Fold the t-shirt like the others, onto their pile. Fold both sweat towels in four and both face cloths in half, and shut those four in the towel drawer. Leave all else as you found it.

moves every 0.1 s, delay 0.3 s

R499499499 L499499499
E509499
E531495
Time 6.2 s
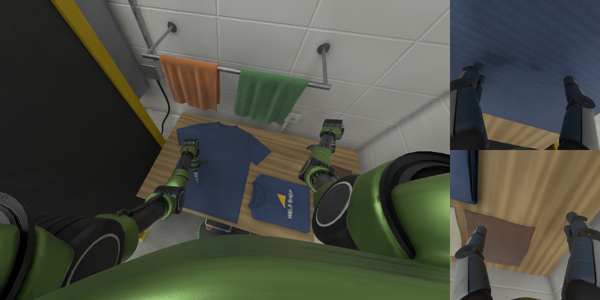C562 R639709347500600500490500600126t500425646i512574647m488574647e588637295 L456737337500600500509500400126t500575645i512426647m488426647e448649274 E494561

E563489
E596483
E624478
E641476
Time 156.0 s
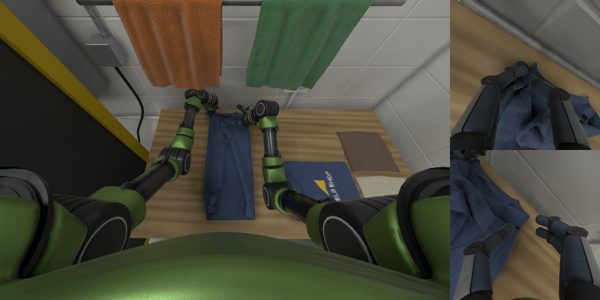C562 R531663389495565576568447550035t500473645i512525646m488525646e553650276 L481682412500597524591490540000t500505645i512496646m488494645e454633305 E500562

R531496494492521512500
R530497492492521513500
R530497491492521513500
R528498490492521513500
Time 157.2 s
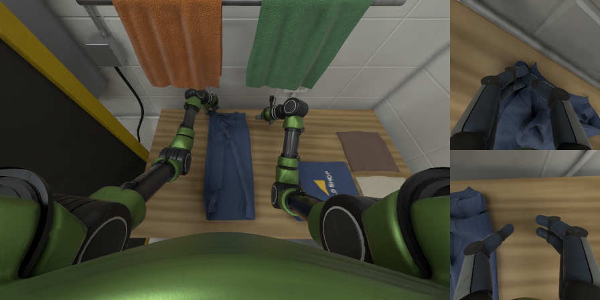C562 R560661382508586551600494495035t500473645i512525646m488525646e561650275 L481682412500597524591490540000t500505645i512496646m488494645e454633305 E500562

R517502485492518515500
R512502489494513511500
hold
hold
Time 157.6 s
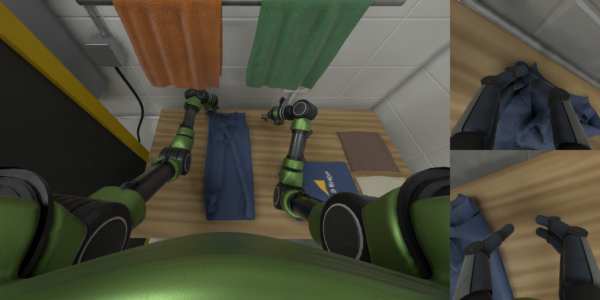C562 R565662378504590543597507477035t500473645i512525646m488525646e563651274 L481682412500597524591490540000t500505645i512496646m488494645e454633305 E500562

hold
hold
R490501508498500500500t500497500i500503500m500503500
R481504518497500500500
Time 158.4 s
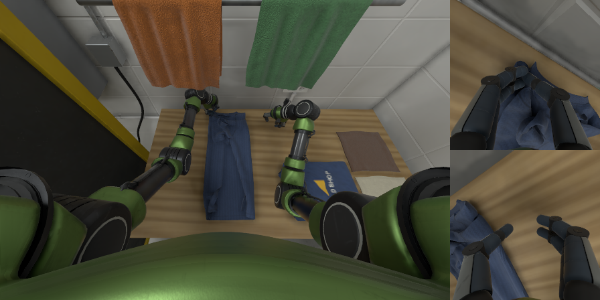C562 R565664378500593536593514465039t500471645i512528646m488527646e564650275 L481682412500597524591490540000t500505645i512496646m488494645e454633305 E500562

R467508527496499500500
R467508526496499500500
R467508526495499499500
R466509526494498499500
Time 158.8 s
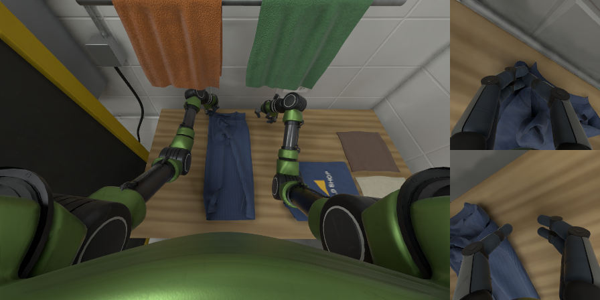C562 R555666387500595531593511465041t500471645i512528646m488528646e562647283 L481682412500597524591490540000t500505645i512496646m488494645e454633305 E500562

R466509525492498500500
R466509525491498500500
R465509524491498500500
R465510524490498500500
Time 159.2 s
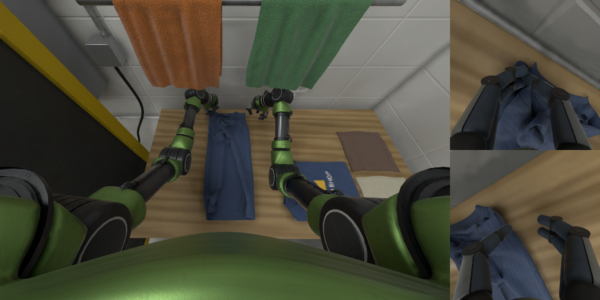C562 R544670397501597524594508466041t500471645i512528646m488528646e558641294 L481682412500597524591490540000t500505645i512496646m488494645e454633305 E500562

R465511523490498500500
R466511522490499500500
R475507515493499500500
R485503508
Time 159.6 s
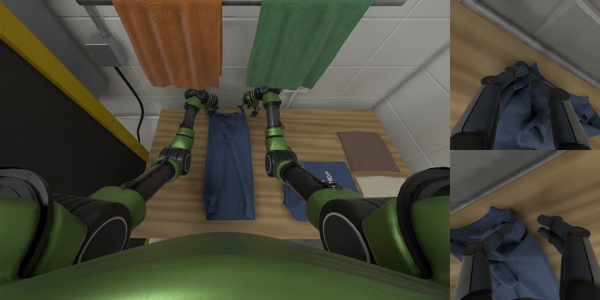C562 R534673404500599514594505467041t500471645i512528646m488528646e555635303 L481682412500597524591490540000t500505645i512496646m488494645e454633305 E500562

hold
hold
hold
hold
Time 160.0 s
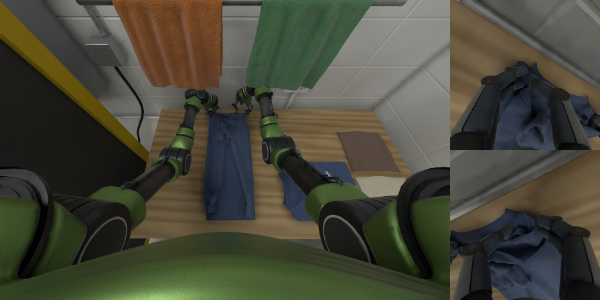C562 R527676408500600506595502468041t500471645i512528646m488528646e551625312 L482682411500597524591490540000t500505645i512496646m488494645e454633304 E500562

R499504503498499500500
R499507506497498500500
R499510506496498500500
R499512504496499500500
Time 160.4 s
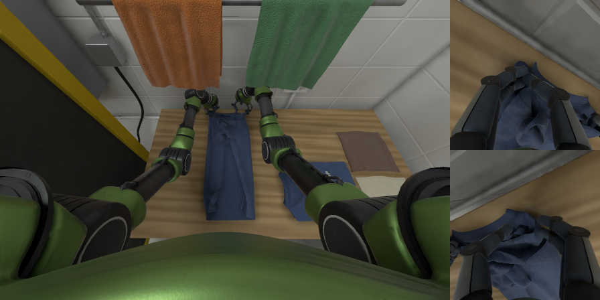C562 R527676409500600507595502468041t500471645i512528646m488528646e551625313 L481682411500597524591490540000t500505645i512496646m488494645e454633305 E500562

R499514501496499500500
R500513499
R500510498
hold
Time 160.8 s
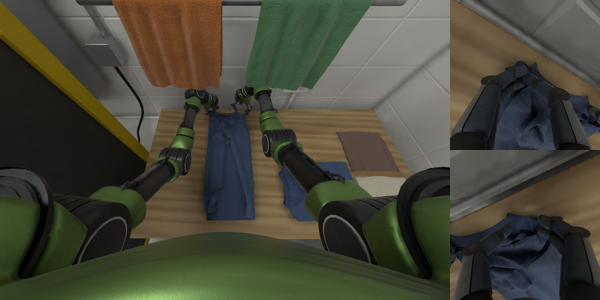C562 R526680411500600502595500470041t500471645i512528646m488528646e550618318 L481682411500597524591490540000t500505645i512496646m488494645e454633304 E500562

hold
hold
hold
hold
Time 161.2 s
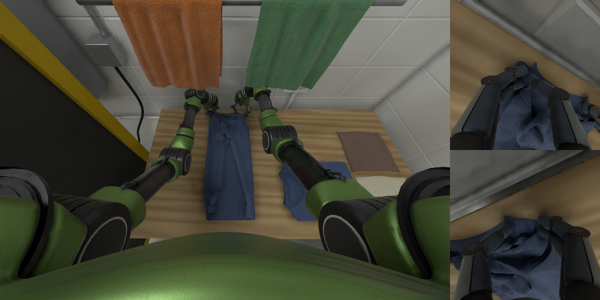C562 R526683411500600500596500470041t500471645i512528646m488528646e550617319 L481682411500597524591490540000t500505645i512496646m488494645e454633304 E500562

R500500498
hold
R500501498
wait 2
R500500499
Rm500500501
hold
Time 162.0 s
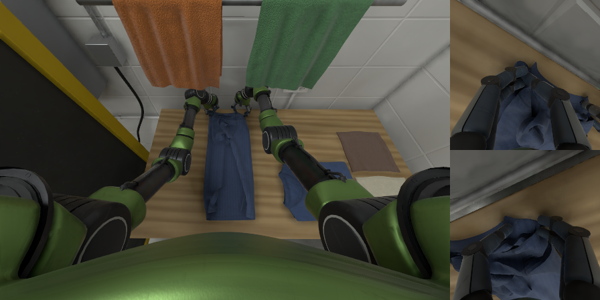C562 R526683410500600500595500470041t500471645i512528646m488528646e550617319 L481682411500597524591490540000t500505645i512496646m488494645e454633305 E500562

R500501498
hold
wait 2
Rt500504500i500496500m500494500
R499500499
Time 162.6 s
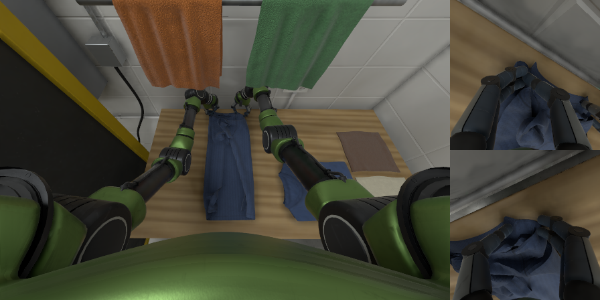C562 R526683411500600500595500470040t500471645i512528646m488528647e550617319 L481682412500597524591490540000t500505645i512496646m488494645e454633305 E500562

R498500499500500500500
Rt500504500i500496500m500495500
R498500499t500504500i500496500m500495500
R498500499t500504500m500495500
R497500499t500504500i500496500m500495500
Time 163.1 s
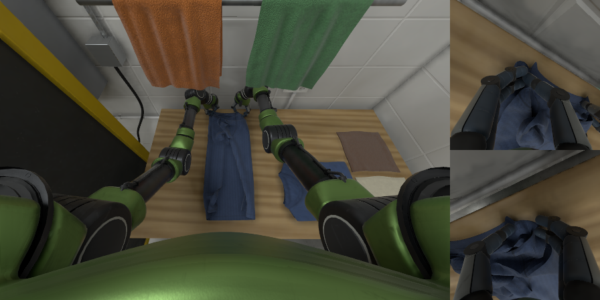C562 R526684411500600500595500470033t500474645i512525646m488523647e550616319 L481682412500597524591490540000t500505645i512496646m488494645e454633305 E500562

R497500499t500504500i500496500m500495500
R497500499t500504500m500495500
Rt500504500i500496500m500495500
R498500499t500505500i500496500m500495500
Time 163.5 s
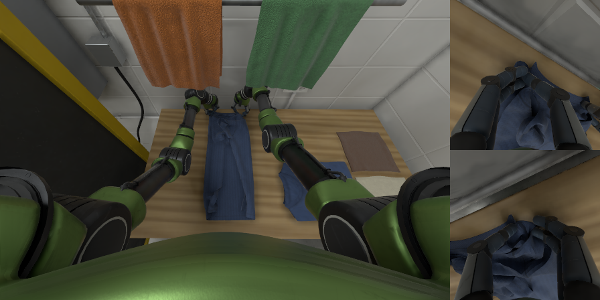C562 R525684411500600500596500470023t500479645i512520646m488518647e550616320 L481682412500597524591490540000t500505645i512496646m488494645e454633305 E500562

R498501499m500495500
R497501499t500505500i500496500m500495500
Rt500505500i500496501m500495500
R498500499t500505500m500495500
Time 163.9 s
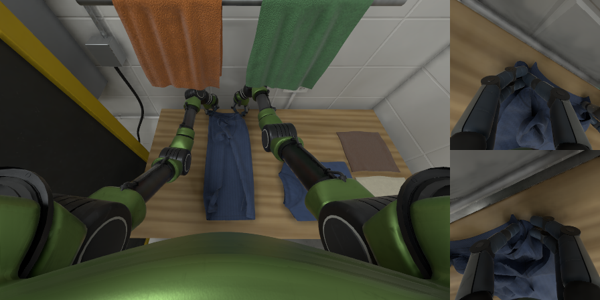C562 R525684411500600500596500470014t500483645i512516646m488514647e549615320 L481682412500597524591490540000t500505645i512496646m488494645e454633305 E500562

Rt500505500i500496500m500494500
R499501499t500506500i500494500m500494500
Rt500506500i500494500m500494500
Rt500507499i500495500m500499499
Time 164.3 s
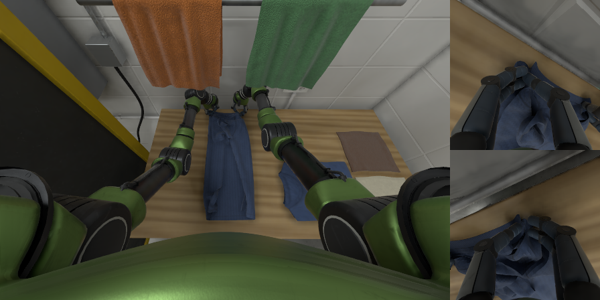C562 R524684411500600500596500470007t500487646i512512647m488511647e549614321 L481682412500597524591490540000t500505645i512496646m488494645e454633305 E500562

Rt500502499i500494500
Ri500493499
Ri500493499
Rt500510496i500494497m500493498
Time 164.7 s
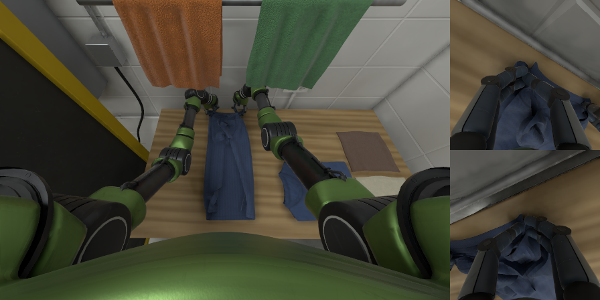C562 R524684412500600500596500470002t500490647i512508647m488510648e549614321 L481682412500597524591490540000t500505645i512496646m488494645e454633305 E500562

Rt500518492i500490494m500488495
Rt500523488i500486491m500483492
Rm500484493
hold
Ri500484492
R501500497501501500500 L500499498
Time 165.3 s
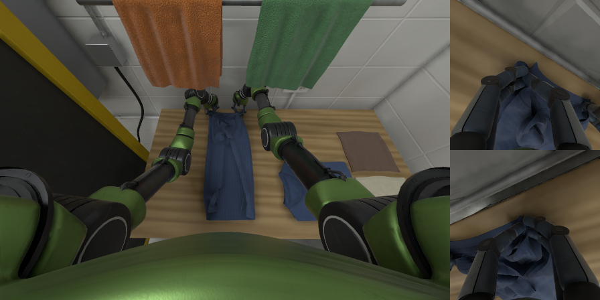C562 R524684412500600500596500470000t500491646i512506647m488510646e549614321 L481682412500597524591490540000t500505645i512496646m488494645e454633305 E500562

R501497495505502500500 L500497496501501500500
R501493491510503500500 L500495494501502500500
R501489488514503500500 L500493491502503501500
R501487486516504501500 L500491489502503501500
R501485486516504501500t500520490 L500490488502504501500
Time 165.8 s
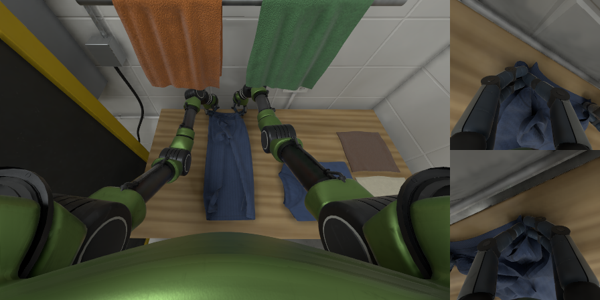C562 R524683411500600504595501469000t500491645i512506647m488509646e549620317 L482681411500597525591490540000t500505645i512496646m488494645e454633304 E500562

R501485485516504501500 L500489488502504501500
R501484485516503500500 L500488487505503501500
R501484484516502500500 L500488486509502501500
R501483484515501500500 L501486485512501500500
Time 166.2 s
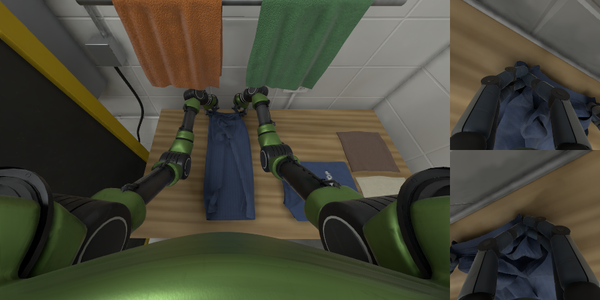C562 R524679408500598521594508466000t500493645i512506647m488509647e550633304 L482678408500596527593490536000t500505645i512496646m488494645e454636301 E500562

R502482482515501500500 L501484483513500500500
R502482482515500500500 L501483482514500500500
R502482481514500500500 L502482482514500500500
R501481481514500500500 L502481481515500500500
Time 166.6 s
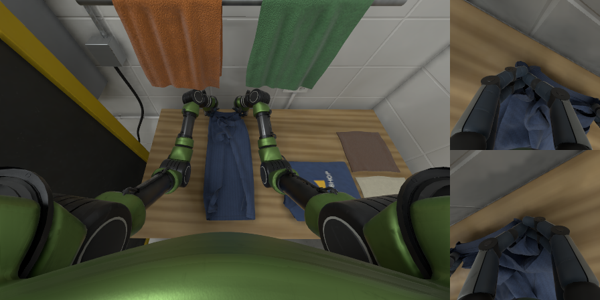C562 R524674403500593537593513466000t500494645i512505646m488509646e551642292 L482674404500593537593486533000t500505645i512496646m488494645e453642293 E500562

R501480481514500500500 L502480480515500500500
R502480480515500500500 L502479479515500500500
R502480480514500500500 L502479480513500500500
R502486485 L501484486509500500500
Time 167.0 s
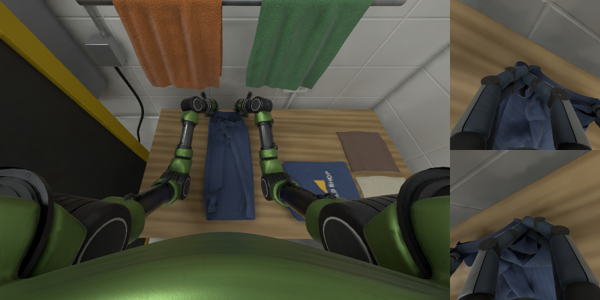C562 R525668398500586551593518469000t500494644i512505646m488508646e552648282 L482669399500586551593481530000t500505645i512496646m488494645e452647282 E500562

hold
L500496497
R500499499501500500500 L500499499501500500500
hold
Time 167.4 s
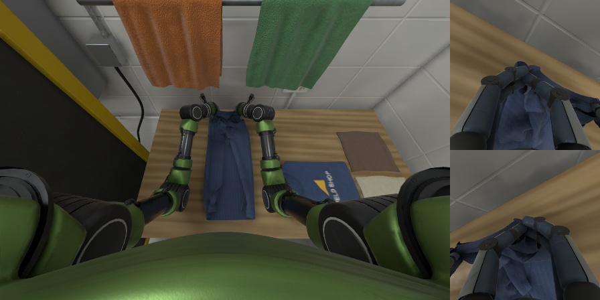C562 R525663394500579561593522471000t500494645i512505646m488508646e552651274 L483663395500579561593478528000t500505645i512496646m488494645e452651275 E500562

hold
R500490490505500499500 L501491490505500501500
R501482482510499498500 L502483481510501501500
R502475475514499498500 L503476473515502502500
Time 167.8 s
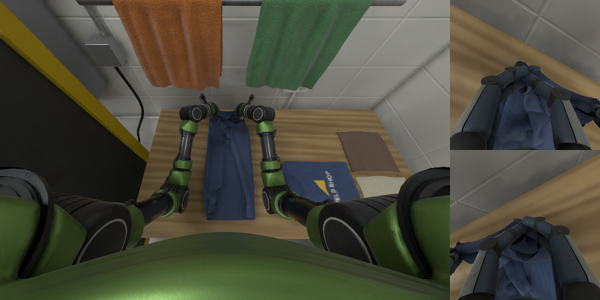C562 R525663394500579561593522471000t500494645i512505646m488508646e552651273 L483663394500579561593478528000t500505645i512496646m488494645e452651274 E500562

R502472472516498498500 L503473470516502502500
R502471471517498498500 L502472470517502502500
R501472471517498498500 L502472471517502502500
R501472472516499498500 L502472471516502502500
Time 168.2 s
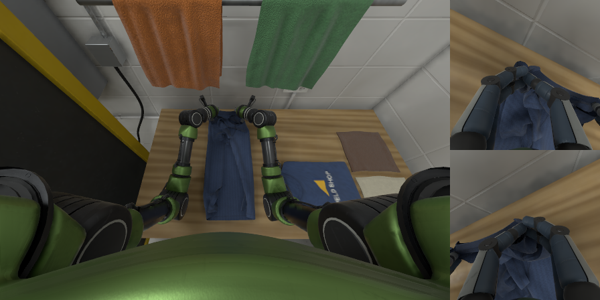C562 R526658389501572569594523474000t500494645i512505646m488508646e553653267 L483658389500572569594476524000t500505645i512496646m488495645e451653269 E500562

R501472472515499498500 L502472471515501502500
R502471471514499498500 L501472471514501502500
R502471471513499498500 L501472471513501502500
R502471471512499498500 L501472471512501501500
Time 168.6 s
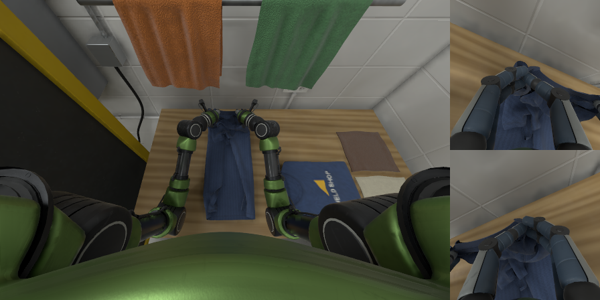C562 R526648380501558582595525481000t500494645i512504646m488508646e555656253 L484648380500557582595474517000t500505645i512496646m488495645e449656254 E500562

R501472471512499498500 L501472471511501501500
R501472471511499499500 L501472471511501501500
R501473473511499499500 L501473473511501502500
R501480480 L501480480
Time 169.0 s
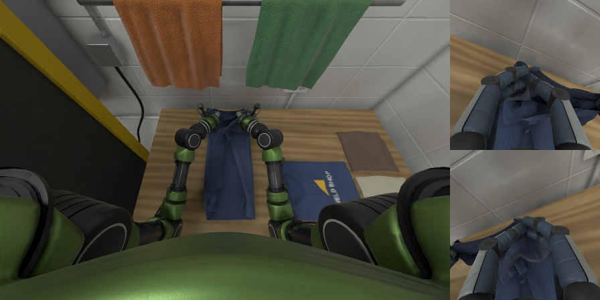C562 R527639371501546589596526486000t500494645i512504646m488508646e557656243 L484639371500546589596474513000t500505645i512496646m488495645e446656245 E500562

L500488488
R500495495502500499500 L500494495502500500500
hold
L500499499
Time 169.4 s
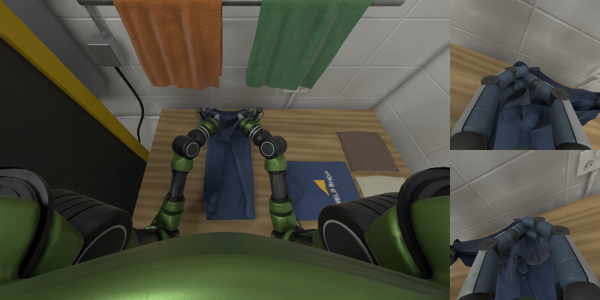C562 R527632365501538592596526489000t500494645i512504646m488508646e558656237 L485632365501538592596474510000t500505645i512496646m488495645e445656240 E500562

hold
hold
hold
hold
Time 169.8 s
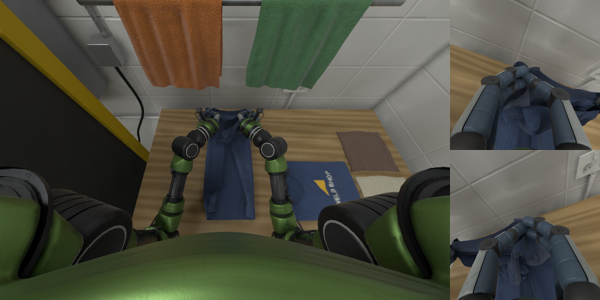C562 R527632364501537593596525489000t500494645i512504646m488508646e558656236 L485632364501537593596474510000t500505645i512496646m488496645e444656238 E500562

R500499500 L500500500
R500499501 L500500501 B498500500
R500499502 L500499502 B497500500
R500499503 L500499503 B497500500
R500499504 L499499504 B496500500
R500500506 L499500506 B495500500
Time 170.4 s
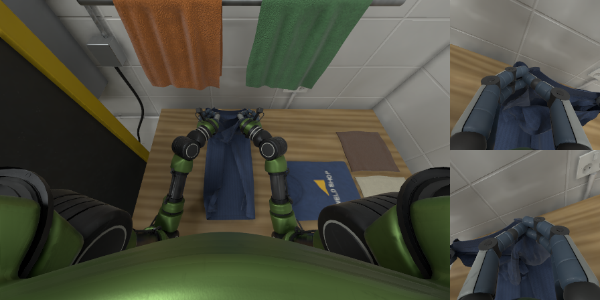C562 R527632364501537593596525489000t500494645i512504646m488508646e558656236 L485632365501537593596474510000t500505645i512496646m488496645e444656238 E500562

R499500506 L499499506 B494499500
R499499507 L500499507 B494499500
R499499508 L500499508 B493500500
R500499509 L500499509 B492500500
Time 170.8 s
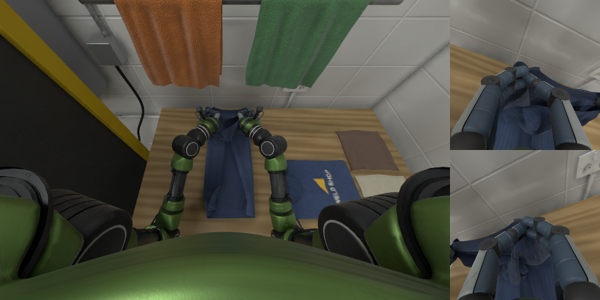C562 R527632366501537593596525489000t500494645i512504646m488508646e558656238 L484632366501537593596474510000t500505645i512496646m488496645e445656240 E500562

R499499511 L498499511 B491500500
R499499511 L499499511 B490499500
R499499512 L499499513 B490499499
R499499513 L500499513 B489500499
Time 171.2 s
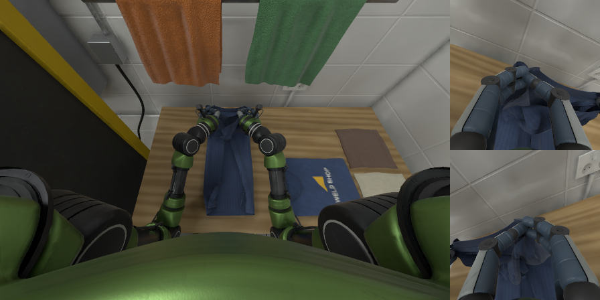C562 R527632369501537593596525489000t500494644i512504646m488508646e557656240 L484632369501537593596474510000t500505645i512496646m488496645e446656242 E500562

R499499515 L499499514 B489500500
R498499516 L498499515 B488499500
R499499516 L498499516 B487499500
R500500517 L499499517 B487500500
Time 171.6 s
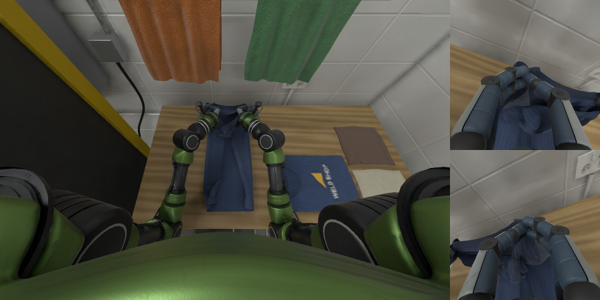C562 R526632373501537593596525489000t500494644i512504646m488508646e556656244 L484632373501537593596474510000t500505645i512496646m488496645e446656246 E500562

R499499517 L499499517 B486500500
R498499518 L499499518 B486499500
R498499519 L499499519 B485499500
R499499520 L499499519 B485499499
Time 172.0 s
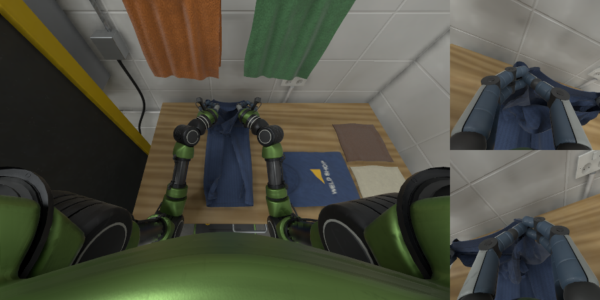C562 R526632379501537593596525489000t500494644i512504646m488508646e555656250 L484632379501537593596474510000t500505645i512496646m488496645e448656251 E500562

R500499520 L498499520 B484499499
R499498521 L498499521 B484499500
R499499521 L499499521 B484500500
R498499522 L499500522 B483500500
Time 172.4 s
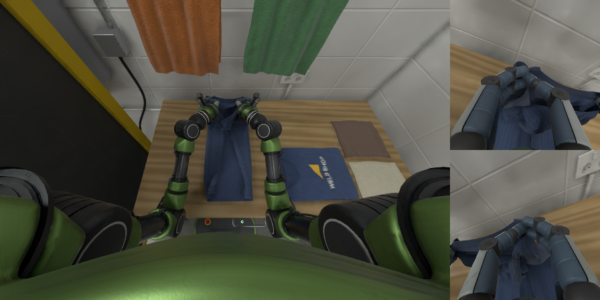C562 R526632384501537593596525489000t500494644i512504646m488508646e555655255 L484632384501537593596474510000t500505645i512496646m488496645e449655256 E500562

R498499522 L498499522 B483499500
R498499522 L498499522 B483499500
R499498522 L499498523 B483499499
R499499523 L498499523 B482499499
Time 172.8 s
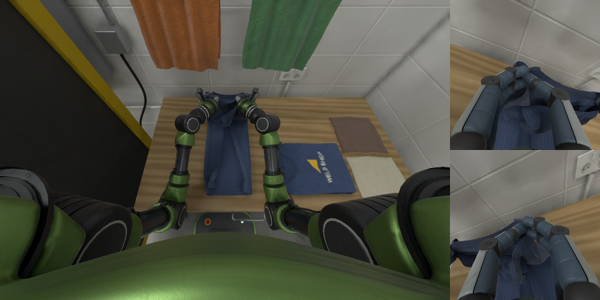C562 R525632392501537593596525489000t500494644i512504646m488508646e554654262 L483632392501537593596474510000t500505645i512496646m488496645e450654262 E500562

R498499523 L498499523 B482499500
R498499523 L498499523 B482499500
R498499523 L498499523 B483499500
R499499524 L498499524 B483499500
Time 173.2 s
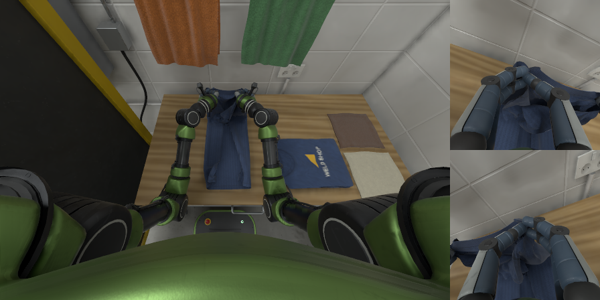C562 R525632400501537593596525489000t500494644i512504646m488508646e553652268 L482632400501538593596474510000t500505645i512496646m488496645e451652269 E500562

R499499524 L499499524 B482500500
R499499524 L499499523 B482500499
R498498522 L498498522 B482499499
R498498522 L498498522 B483499500
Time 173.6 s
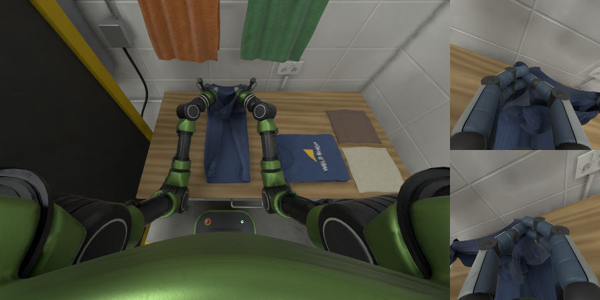C562 R524632407501537593596525489000t500494644i512504646m488508646e552650275 L482632407501537593596474510000t500504645i512496646m488496645e452650275 E500562

R499499523500499501500 L499499523 B483499500
R499499523 L499499523500499500500 B483499500
R499499523 L498499522 B483499500
R499499521 L498499521 B484499500
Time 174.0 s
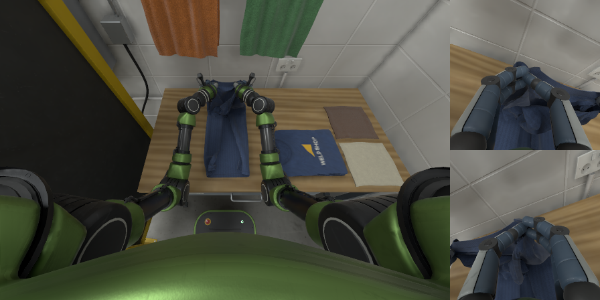C562 R524632415501537593596525489000t500494644i512504646m488508646e551647282 L482632415501537593596474510000t500504645i512496646m488496645e452647282 E500562

R498499521 L498498520 B484499499
R498499520 L499499520 B484500499
R498499520 L499499520 B485500500
R498498519 L498499519 B486499500
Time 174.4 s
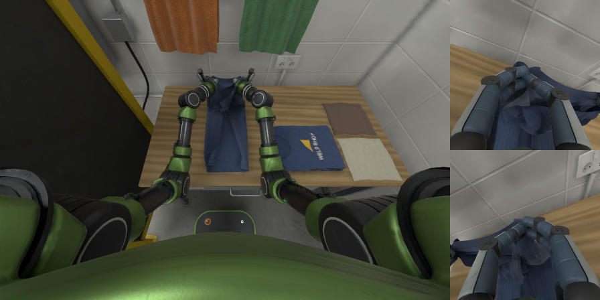C562 R524632422500537593596526490000t500494644i512504646m488508646e551644288 L481632422500537593596474511000t500504645i512496646m488496645e453644288 E500562

R499499519 L498499519 B486499500
R500499518 L499499519 B486499500
R499499517 L499498517 B487500500
R498498516 L499498516 B487500499
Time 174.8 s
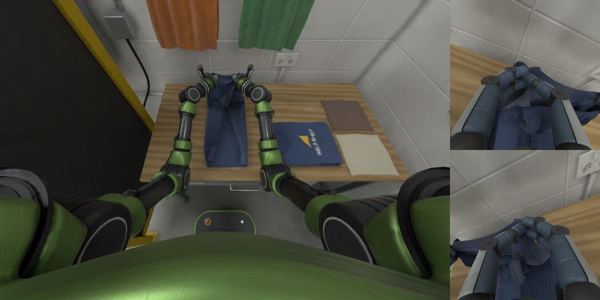C562 R523632428500537593596526490000t500494644i512504646m488508646e550642293 L481632428500537593596474511000t500504645i512496646m488496645e453642292 E500562

R498499516 L498499516 B488499499
R499498515 L498499515 B488499500
R500499514 L499499514 B489500500
R500499513 L500499513 B490500500
